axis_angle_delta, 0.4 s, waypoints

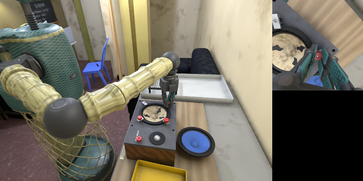R 780 -10 1033, 0 0 -100, 88 48 0, 15. Base. Camera 854 -664 1551, -30 78 -56, 95 31 -8

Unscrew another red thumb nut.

position: 0.0 0.1 0.0; rotation: 0.01 0.01 1.00 46.5; gripper: 0.0
base: 0.0 0.0 0.0
